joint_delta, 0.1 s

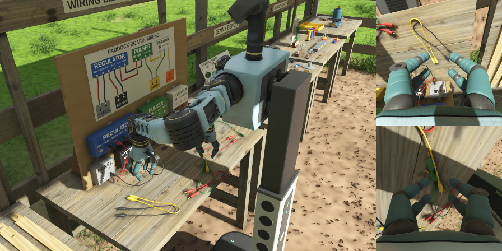R joints 71 18 -120 113 57 -66 -97, 265 -27 89, 0 0 -100, -91 -40 0, 35, tips 19 -26 132, 19 26 131, -19 26 131, -19 -26 131. L joints 69 109 -92 134 78 -66 -72, 296 402 236, 7 -1 -100, 17 99 0, 35, tips 19 26 131, 19 -26 131, -19 -26 131, -19 26 131. Torso joints 856. Base. Camera -411 1101 992, 50 -71 -49, -82 -57 -2

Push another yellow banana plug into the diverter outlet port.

R481428498476496490476501i500500500m500500500r500500500 L500500500501500500500501t500500500i500500500m500500500r500500500 B500500500
